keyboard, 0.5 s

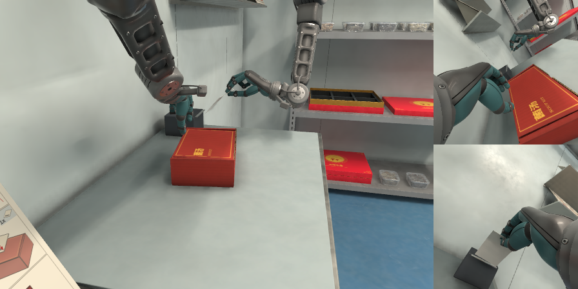R 45 236 1133, -87 44 21, -43 -90 10, 0, tips 15 42 124, 23 53 125, 7 52 125, -10 42 56. L -82 250 818, 3 94 34, -8 34 -94, 36, tips 15 -22 124, 24 -72 125, 6 -72 125, -10 -40 66. Base. Camera 1254, 0 35 94, 100 0 0

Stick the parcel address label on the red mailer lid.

R> a24 r17 s120 q6 l2
